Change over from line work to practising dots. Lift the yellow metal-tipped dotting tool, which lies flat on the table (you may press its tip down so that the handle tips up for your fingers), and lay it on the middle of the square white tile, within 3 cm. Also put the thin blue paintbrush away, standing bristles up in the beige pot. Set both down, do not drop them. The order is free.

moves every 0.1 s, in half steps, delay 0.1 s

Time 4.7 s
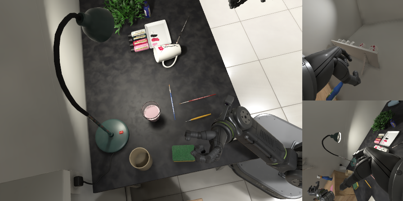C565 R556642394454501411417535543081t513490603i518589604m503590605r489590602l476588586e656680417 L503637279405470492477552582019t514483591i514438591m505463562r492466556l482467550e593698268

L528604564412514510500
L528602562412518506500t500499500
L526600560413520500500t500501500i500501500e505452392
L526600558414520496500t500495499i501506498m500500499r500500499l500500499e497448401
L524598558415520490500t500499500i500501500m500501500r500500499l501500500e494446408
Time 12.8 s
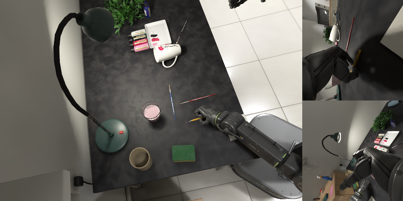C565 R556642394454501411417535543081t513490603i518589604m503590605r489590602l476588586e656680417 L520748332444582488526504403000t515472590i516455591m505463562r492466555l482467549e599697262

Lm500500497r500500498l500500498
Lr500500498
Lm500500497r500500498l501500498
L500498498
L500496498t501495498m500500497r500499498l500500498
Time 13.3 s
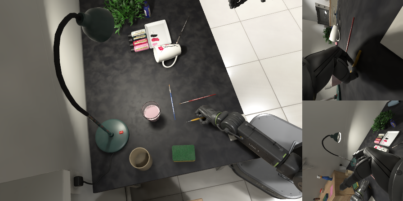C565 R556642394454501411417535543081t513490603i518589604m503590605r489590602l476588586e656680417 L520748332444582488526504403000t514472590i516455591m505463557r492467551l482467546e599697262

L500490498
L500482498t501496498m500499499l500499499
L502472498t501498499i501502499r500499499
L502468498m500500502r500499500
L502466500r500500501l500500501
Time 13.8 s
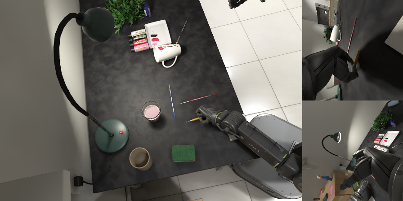C565 R556642394454501411417535543081t513490603i518589604m503590605r489590602l476588586e656680417 L520745332444582488526503403000t515471590i516455592m505463555r492465549l482466544e599697261

L500474500t500497499i500503498
hold
hold
hold
hold
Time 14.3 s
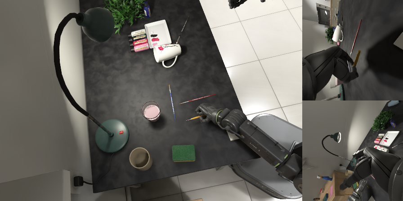C565 R556642394454501411417535543081t513490603i518589604m503590605r489590602l476588586e656680417 L520742332444582488526504403000t515471590i516455592m505463556r492466550l482466545e599697261

L513498494500504500500
L526494489500512500500
L551490483500524500500
L574486478500536498500
L599486469500548498500
L620486464500558498500
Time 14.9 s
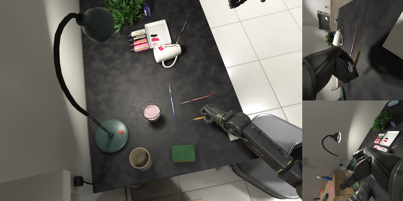C565 R556642394454501411417535543081t513490603i518589604m503590605r489590602l476588586e656680417 L525740331443582493516503401000t515471590i516455592m505463556r492466550l482466545e599695253

L633492460500564498500m500500501
L637498458500568498500t501496498i501504498
L624510461500562498500m500500499
L608520464500554498500t501495498i501505498r500499499l500500499
L580526473500540498500
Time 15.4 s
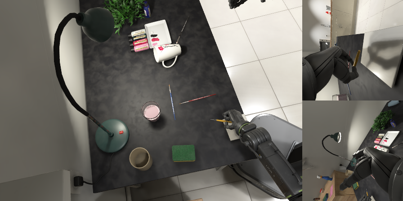C565 R556642394454501411417535543081t513490603i518589604m503590605r489590602l476588586e656680417 L549739325444582516477503403000t515471590i516455592m505463557r492466550l482466545e592681230

L557528480500528498500m500499499l500499499
L534526488500518500500m500499499r500500499
L517522494t500496499i500503498
L506512497500504500500t500497499m500500501r500500501l501500501
Ll501501501
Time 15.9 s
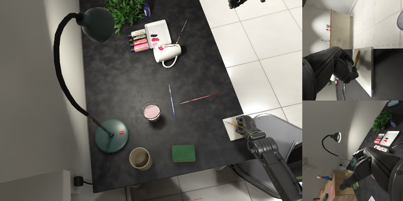C565 R556642394454501411417535543081t513490603i518589604m503590605r489590602l476588586e656680417 L560744321449582527458503409000t515471591i516455592m505462555r492465549l482465544e586675225

L502502498m500501502
hold
L502500500
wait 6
L502502500
L502506500
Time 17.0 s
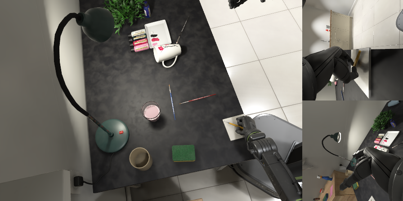C565 R556642394454501411417535543081t513490603i518589604m503590605r489590602l476588586e656680417 L560745321449582527458503409000t515471591i516455592m505463557r492465550l482466545e586675225

L502510500
L502512500
L502514500
L502514498
L502498498
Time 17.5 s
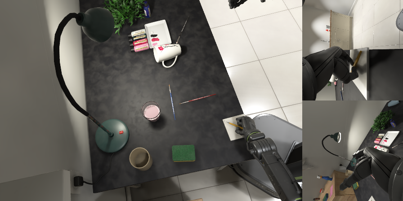C565 R556642394454501411417535543081t513490603i518589604m503590605r489590602l476588586e656680417 L560746322449582527458504409000t514472590i516455591m505463557r492465550l482466545e586676226

hold
hold
hold
hold
hold
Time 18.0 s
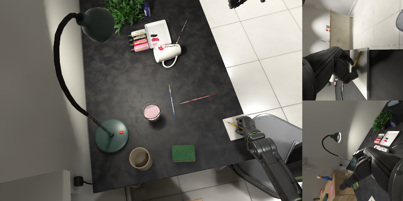C565 R556642394454501411417535543081t513490603i518589604m503590605r489590602l476588586e656680417 L560746321449582527458504409000t514472591i516455592m505463557r492465550l482466545e586675225

Lt500498499i500502499
Lt500499500i500501500
Lt500501500i500499500
Lt500502500i500498500
Lt500503500i500497500
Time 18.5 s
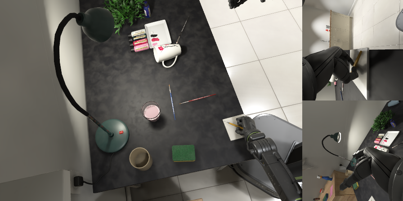C565 R556642394454501411417535543081t513490603i518589604m503590605r489590602l476588586e656680417 L560746321449582527458503409001t514472591i516455592m505463557r492465550l482466545e586675225

Lt500503500i500497500
Lt500507500i499491499m500500502r500500502l500500501
Lt499508500i498489499m500500504l500501502
Lt500505500m500500504l500502502
Li499495500m500500503r500500502l500501502
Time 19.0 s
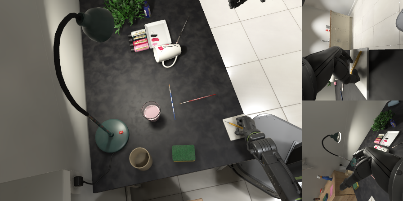C565 R556642394454501411417535543081t513490603i518589604m503590605r489590602l476588586e656680417 L560746321449582527458503409014t514480591i514444591m505463559r492465552l482467547e586675225

Lm500500502
L500492500l500500502
L502484498r499500501
L503466494
L505448491r500501501
L504426486500498500500
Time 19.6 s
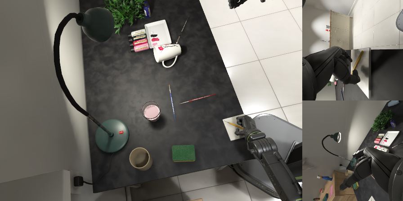C565 R556642394454501411417535543081t513490603i518589604m503590605r489590602l476588586e656680417 L560744321449582527458503409016t514481591i514441591m505463562r491465554l482468549e586675225

L500412484502494498500
L484408488503486496500r500501501
L462414499505474493500
L431432521508458489500
L402448539512444486500
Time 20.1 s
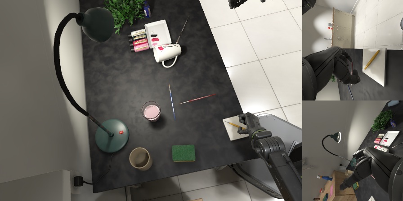C565 R556642393454501411417535543081t513490603i518589604m503590605r489590602l476588586e656680417 L558729319449583524463505407016t514481591i514441591m505463562r492466555l482468549e587669219

L378462554514432484500
L364470562514426484500e534614624
L358474567515424482500e524616653
L355476571515422482500e508604675
L355476571515422482500e490586688
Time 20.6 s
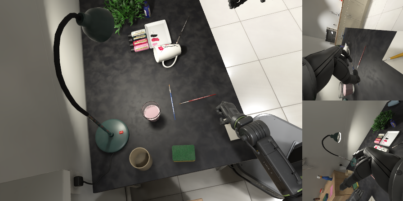C565 R556642394454501411417535543081t513490603i518589604m503590605r489590602l476588586e656680417 L536722328451587510505514401016t514481591i514441591m505463562r492467555l482468549e592685235

L355478573515420482500e471564694
L363484572515420480500e449538679
L371490571517420480500e426514657
L388500569517418480500e417494634
L402512567517418480500e415480620
